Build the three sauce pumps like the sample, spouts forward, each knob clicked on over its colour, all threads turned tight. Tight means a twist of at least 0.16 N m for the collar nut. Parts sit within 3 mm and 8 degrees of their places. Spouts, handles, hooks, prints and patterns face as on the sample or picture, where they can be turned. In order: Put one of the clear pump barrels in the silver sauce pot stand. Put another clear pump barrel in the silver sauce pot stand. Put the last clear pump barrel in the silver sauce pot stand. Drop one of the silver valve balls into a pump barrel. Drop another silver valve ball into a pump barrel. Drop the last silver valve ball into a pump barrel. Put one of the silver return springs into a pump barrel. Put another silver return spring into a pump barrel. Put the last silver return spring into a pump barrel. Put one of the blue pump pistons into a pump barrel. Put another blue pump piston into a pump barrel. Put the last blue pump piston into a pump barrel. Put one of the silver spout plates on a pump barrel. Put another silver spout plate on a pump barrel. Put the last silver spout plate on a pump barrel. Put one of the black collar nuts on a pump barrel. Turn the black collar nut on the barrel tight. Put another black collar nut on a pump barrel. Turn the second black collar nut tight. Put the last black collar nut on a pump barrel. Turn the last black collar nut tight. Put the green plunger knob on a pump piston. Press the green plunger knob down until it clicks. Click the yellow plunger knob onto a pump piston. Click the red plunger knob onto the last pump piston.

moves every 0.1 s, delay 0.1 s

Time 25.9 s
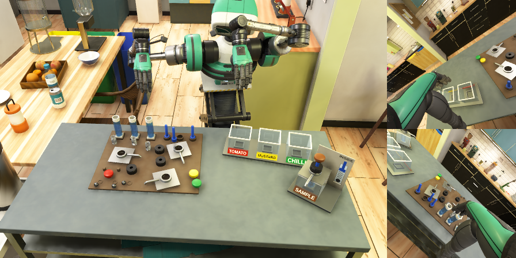C539 R446691566500600500510500401096t515488623i521606624m504606625r487607622l472604602e420700646 L542670538500600500490500599096t515512623i521394624m504394625r487393622l472396602e616648592

hold
R500497501 L500497501
R500492501e500499495 L500491502e498502495
R500485502499500500500e500494494 L500484502499500500500e497501494
R500477501e500487494 L500477502e495496495
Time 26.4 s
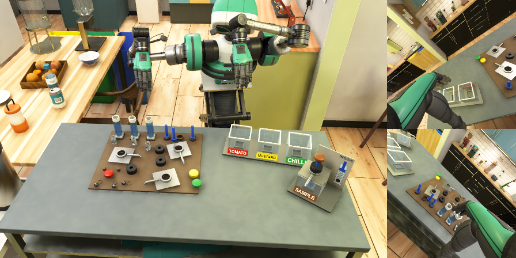C539 R445688566500600499510499401096t515488623i521606624m504606625r487607622l472604602e420700645 L542668538500600499490501599096t515512623i521394624m504394625r487393622l472396602e616648591

R500475502e499481494 L500475502e494492497
R500470501e499476494 L499470501e493487500
R500475501e500477498 L500476500e494486501
R500477500e500477499 L500477500e495486502
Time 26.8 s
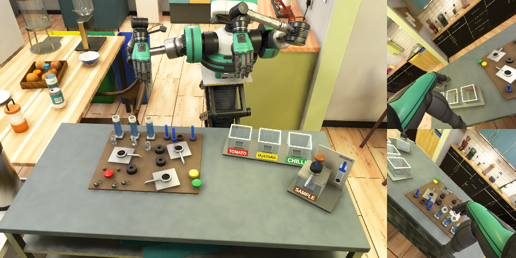C539 R445677567500600499510499401096t515488623i521606624m504606625r487607622l472604602e420693643 L542656539499600499490501599096t515512623i521394624m504394625r487393622l472396602e613645590

R501479499e500478501 L500479500e496485502
R501478500e500478500 L500478500e496485502
R500477500e500477501 L500478500e496484503
R500477500e500478500 L500478500e496485502
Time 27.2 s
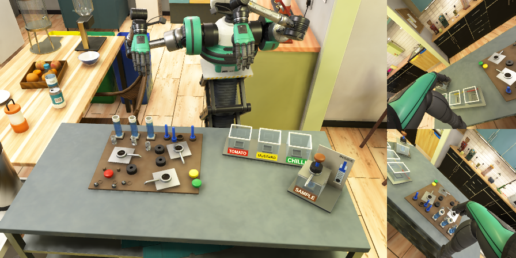C539 R446668567500600499510499401096t515488623i521606624m504606625r487607622l472604602e420684643 L542647539499600499490501599096t515512623i521394624m504394625r487393622l472396602e611639591

R500478500e500478500 L500478499e495485502
R500478499e500478500 L500479499e495485502
R500481499e500480500 L500481499e496486502
R500482500e501482499 L500483499e496488501
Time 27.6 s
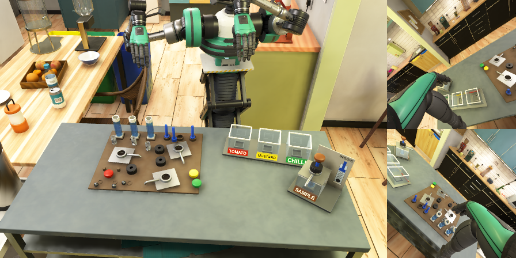C539 R445659567500600499510499401096t515488623i521606624m504606625r487607622l472604602e420674643 L542639539500600499490501599096t515512623i521394624m504394625r487393622l472396602e609632592

R500481500e501482499 L500481499e495488501
R500480499500500500500e501481498 L500481500e494490500
R500484499e502484497 L501484500e494493499
R501489499e503491497 L501490499501500500500e495497498
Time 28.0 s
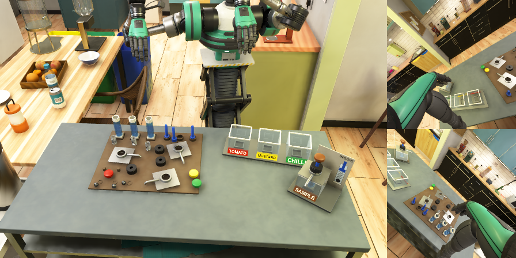C539 R445652566500600499510499401096t515488623i521606624m504606625r487607622l472604602e420667642 L542631538500600499490501599096t515512623i521394624m504394625r487393622l472396602e607627592

Re503498496 Le496502498
hold
R500501500501500500500
hold
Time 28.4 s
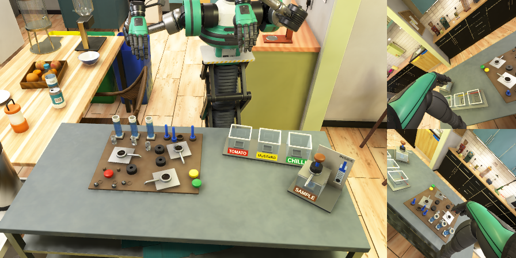C539 R446650566500600499510499401096t515488623i521606624m504606625r487607622l472604602e421665641 L542630538500600500490500599096t515512623i521394624m504394625r487393622l472396602e606627591

hold
B500500501
B502498508
L500499500 B506494520
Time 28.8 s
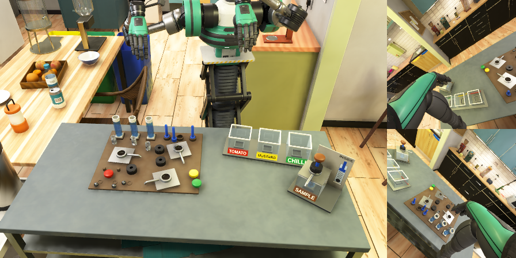C539 R446650566500600500510500401096t515488623i521606624m504606625r487607622l472604602e421665641 L542630538500600500489500599096t515512623i521394624m504394625r487393622l472396602e606627592

B510489535
R499501497500500500500 B513486549
B517483560
B520481569
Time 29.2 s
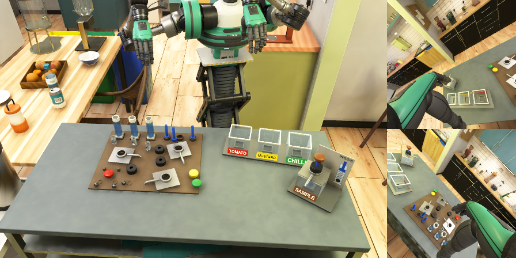C539 R453650551500600499521499402096t515488623i521606624m504606625r487607622l472604602e420665626 L551630534500600500479500598096t515512623i521394624m504394625r487393622l472396602e608627593

B522479575
B522478579
B522478580
B522479578
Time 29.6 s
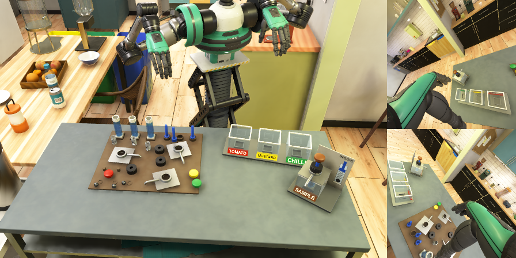C539 R471650524500600499541500409096t515488623i521606624m504606625r487607622l472604602e423665592 L571630528500600500459500591096t515512623i521394624m504394625r487393622l472396602e614627598

B521480573
B519482565
B515484556
B512488544
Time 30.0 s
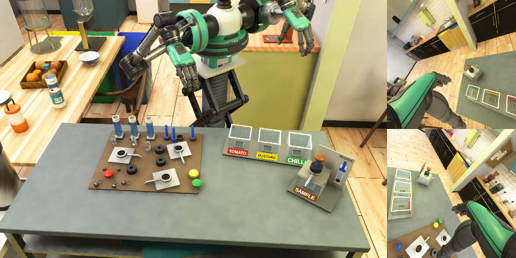C539 R493650502500600500559500419096t515488623i521606624m504606625r487607622l472604602e433665558 L591630526500600500441500581096t515512623i521394624m504394625r487393622l472396602e619627604

B508491530
B504496515
hold
hold
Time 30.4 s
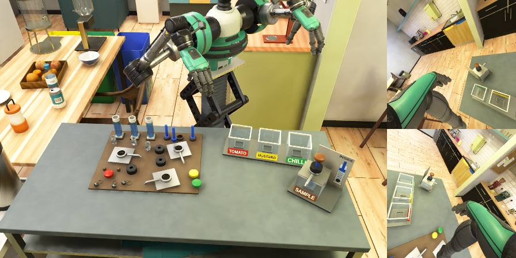C539 R503650496500600500565500424096t515488623i521606624m504606625r487607622l472604602e440665544 L598630527500600500435500576096t515512623i521394624m504394625r487393622l472396602e621627607

hold
hold
hold
hold
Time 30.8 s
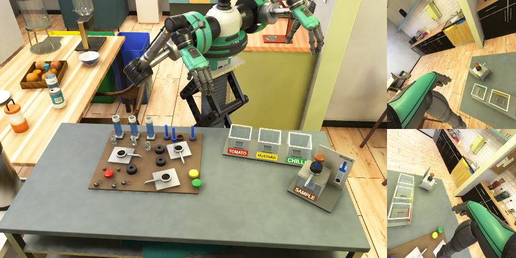C539 R503650497500600499564500424096t515488623i521606624m504606625r487607622l472604602e440665544 L598629527500600499435500576096t515512623i521394624m504394625r487393622l472396602e621627607

hold
hold
hold
hold
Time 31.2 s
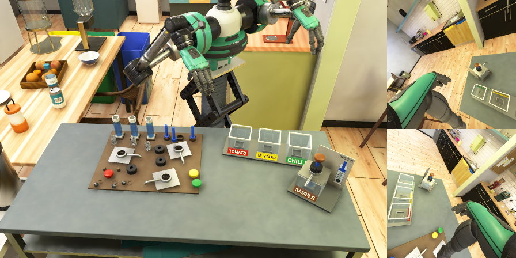C539 R503650496500600499564500424096t515488623i521606624m504606625r487607622l472604602e440665544 L598630527500600500435500576096t515512623i521394624m504394625r487393622l472396602e621627607

Ri501500500r500487501l500497502
Ri502500500m501500500r500460494l502476507
Ri502500500m502500500r502439468l506444494
Rm502500500r503450451l507439465
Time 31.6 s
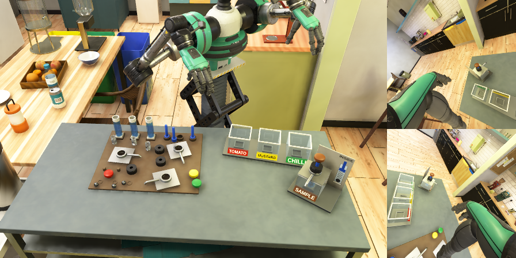C539 R503650496500600499564500424096t515488623i522605624m504606625r487577620l473589608e440665544 L598630527500600500435500576096t515512623i521394624m504394625r487393622l472396602e621627607

Rr502476453l504463454
Rr501496474l501491465
Rr500500491l500500488
Rt500501500i501497501m500499500r500500498l501501495
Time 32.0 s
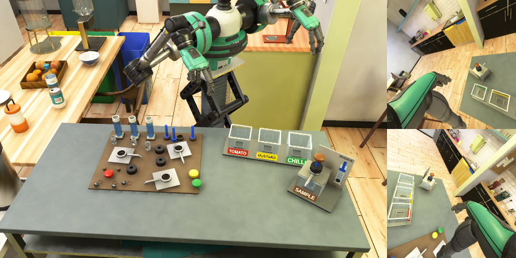C539 R503650496500600499564500424096t515488623i523606624m506606625r490540567l478539563e440665544 L598630527500600500435500576096t515512623i521394624m504394625r487393622l472396602e621627607

R495502500t500506501i500490501m500493500 L505500506e507499506
R487505501500501500500t500511501i500485501m500488500 L511500515e516496515
R475512502500503500500t500515501i500488500m500488500e498522512 L517499524e523493524
R463519503500505500500t500513500i500489500m500488500e492526523 L520499528e526491530
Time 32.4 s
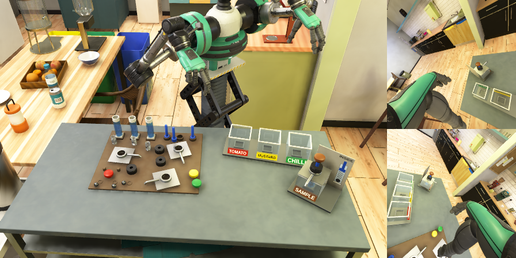C539 R499652496500600499564499423084t515496624i523593626m506597625r490540566l479539560e440667545 L601630531500600499435500576096t515512623i521394624m504394625r487393622l472396602e624626610

R452525505500506500500t500512500i500490500m500488500e486526535 L523499532e527489535
R446528507500507500500t500506500i500496500m500489500e482523544 L524499534e527489539
R445530509500508501500t500506500i500496500m500495500e480518552 L526499537e525488545
R445530511500509501500t500502500i500499500m501500500e483513554 L528499538e522492546
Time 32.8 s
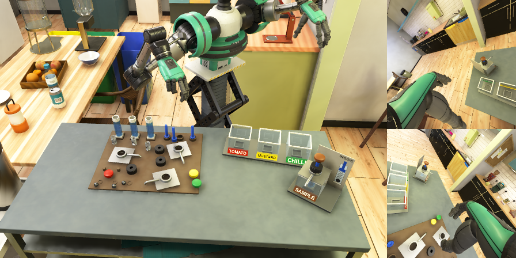C539 R480662498501600499556499417059t515509624i523583626m506583625r490540566l479539560e436678558 L610630544500600499436501576096t515512623i521394624m504394625r487393622l472396602e634623624

R446530514500509501500t500511499i500493499m500496499r500500498l500500498e487512555 L531499541e521501544
R447530516500509500500t500502500i500499500m500498500r500500499l500500499e496517550 L532500542e519509542
R449530518500509500500e504520544 L532499543
R449531519501509501500r500500501l500500501 L533500543
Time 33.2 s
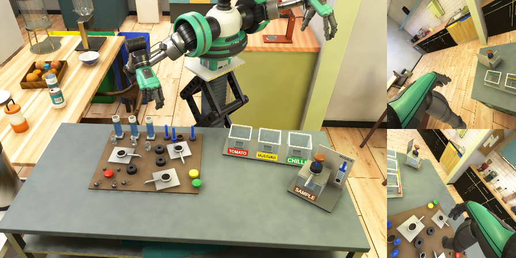C539 R458675504501600499545499411049t515516624i523579625m506581625r490540565l479539559e431684580 L622630560500600499435501576096t515512623i521394624m504394625r487393622l472396602e643622642

R450531522501508501500t500498500 L533500544
R451531524500508501500 L534500545
R452531526500509500500 L533499546
R453531528500509500500 L533499545
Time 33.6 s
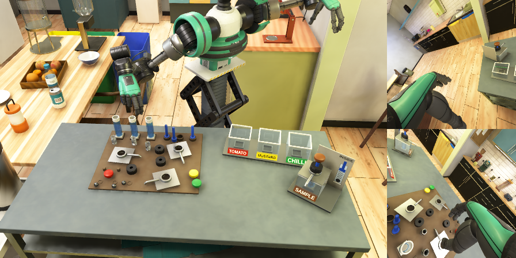C539 R440686512500600500536500407053t515513624i523581626m506581625r490540566l478539560e435693596 L634630576500600499436501576096t515512623i521394624m504394625r487393622l472396602e648628661

R454530531500509501500 L533500544e498512544
R455530532500508501500 L532500543e495511543
R459529532501507500500 L531500542e492509541
R463528530501506500500 L530500540
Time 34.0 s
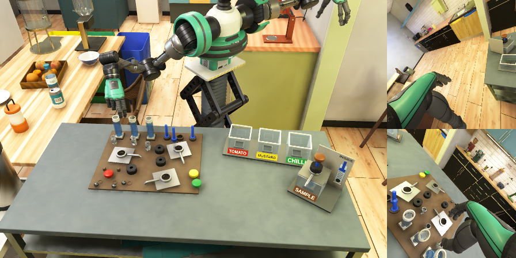C539 R419700526500600499523499403053t515513624i523581626m506581625r490540566l478539560e442697609 L649630597500600499435501576096t515512623i521394624m504394625r487393622l472396602e648633679

R474522522 L529499537
R485517513 L527500535
R494510505 L525500533
R498505501 L523499531
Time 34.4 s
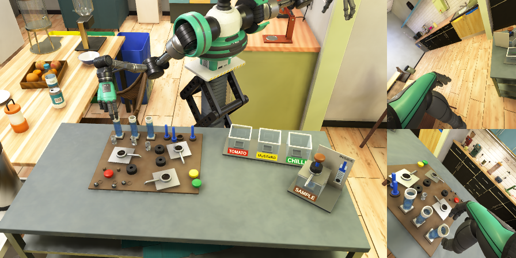C539 R409709534500600500519500402053t515513624i523581626m506581625r490540566l478539560e446699615 L660630612500600499435501576096t515512623i521394624m504394625r487393622l472396602e644637693

R500502500 L521499527
L518500523
L512500516
hold
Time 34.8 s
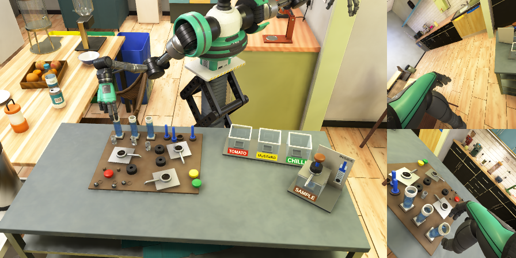C539 R409710534500600500519500402053t515513624i523581626m506581625r490540566l478539560e447699616 L669630623500600499435501576096t515512623i521394624m504394625r487393622l472396602e640640700

hold
hold
hold
R500505500500500501500t500501500i500499500m500499500
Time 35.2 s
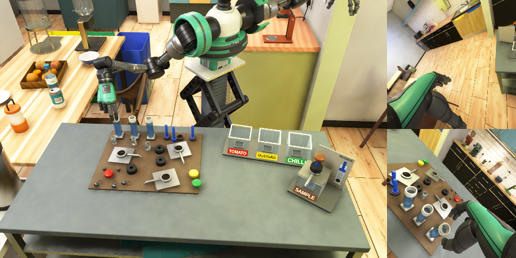C539 R409710534500600500519500402053t515513624i523581626m506581625r490540566l478539560e447699616 L669630623500600500435500576096t515512623i521394624m504394625r487393622l472396602e640640701

R501511500t500505500i500495500m500495500
R501515500
R500514500t500505500i500495500m500495500
R500511500t500504500i500495500m500495500
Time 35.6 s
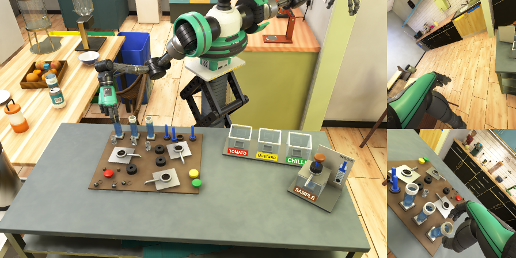C539 R409714534499600500519500402045t515517624i523576626m506577625r490540566l478539560e448700616 L669630624500600500435500576096t515512623i521394624m504394625r487393622l472396602e640640701

R500507500t500504500i500494500m500495500
Rt500504500i500494500m500495500
Rt500504500i500494500m500495500
Rt500504500i500494500m500495500
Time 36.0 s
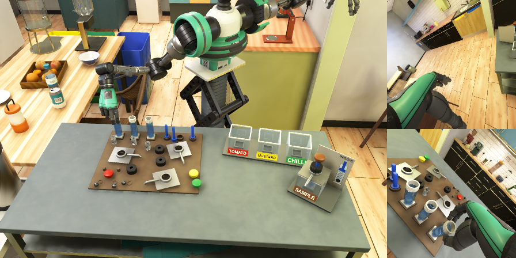C539 R409717534499600500519500402034t515521624i523570626m506571625r490540566l478539560e449701617 L669630623500600500435500576096t515512623i521394624m504394625r487393622l472396602e640640701

Rt500504500i500494500m500495500
Rt500504500i500494500m500495500
Rt500499500i500499500m500495500
Rt500499500m500495500
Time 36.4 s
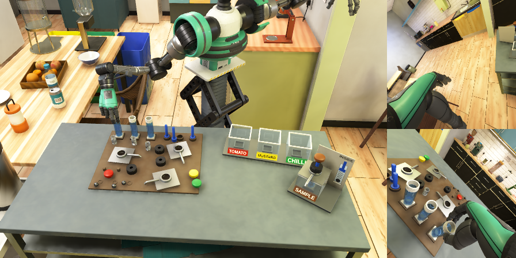C539 R409716534499600500519500402026t515524625i524564626m506565625r490540566l478539560e449701617 L669630623500600500435500576096t515512623i521394624m504394625r487393622l472396602e640640701

Rt500505499i500495499m500499499
R500499500t501513497i499493498m500498498r500501498l501500498
R500495500t501512498r500500497
R500488500t501512498i499494498m500497499r500500497l501500497
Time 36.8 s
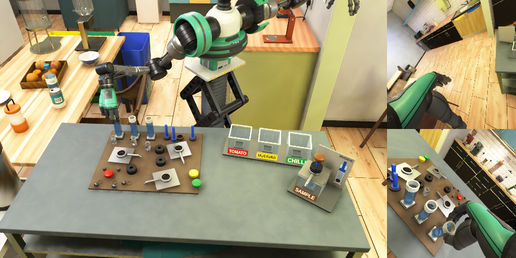C539 R409716534499600500519500402024t515524624i524563626m506564625r490540565l479539559e449701617 L669630623500600500435500576096t515512623i521394624m504394625r487393622l472396602e640640701

R502476496t501513498i499493498m500495499r500500497
R506466491t501513497i499492498m500495498r500500497l501500497
R515462479501501500500t501515496i499491497m500494497r500500497
R524464467501501499500t502516496i498490497m500493497r500500497l500500498
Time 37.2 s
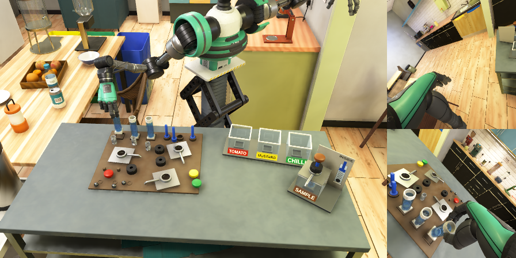C539 R410708533499600500519500402024t515525625i524563626m506564625r490540562l479539556e446699615 L669630623500600500435500576096t515512623i521394624m504394625r487393622l472396602e640640701

R531470458501501499500t502518495i498489497r500501497l500500498
R534477455501502499500l500500498
R537482454501502498500r500501498l500501498
R539485455500502498500r500501498
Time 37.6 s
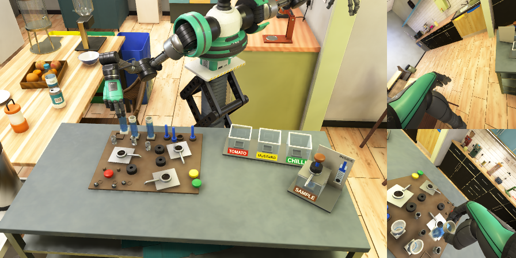C539 R423695515500600502516502401023t515525624i524563626m507564625r490541558l479539553e438695603 L669630623500600500435500576096t515512623i521394624m504394625r487393622l472396602e640640701

R541488457500502498500
R543490459
R545491461501501499500m499492497r499501499l500501499
R547492462500502499500
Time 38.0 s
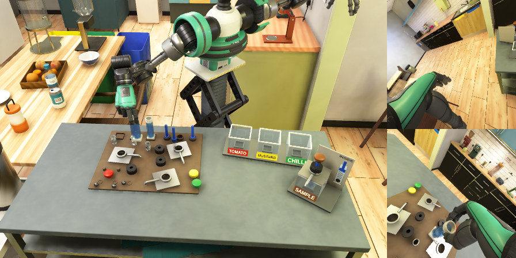C539 R440690498503600503514503401023t515526624i524563626m507564625r490541557l479540552e434691589 L669630623500600500435500576096t515512623i521394624m504394625r487393622l472396602e640640701

R549493465500502498500
R551493468500502498500
R553493472e498480466
R555493475500502499500
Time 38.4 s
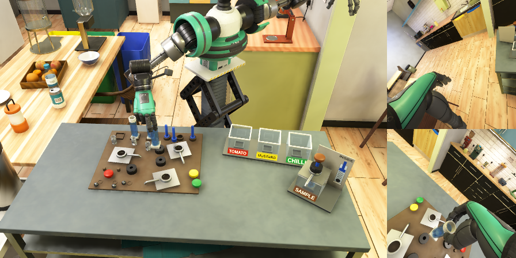C539 R461687484505600504512504401023t515526624i524563626m506563625r490542556l478541551e433686574 L669630623500600500435500576096t515512623i521394624m504394625r487393622l472396602e640640701

R556493480501502498500
R557492484
R559492489501501498500
R560493493500502498500
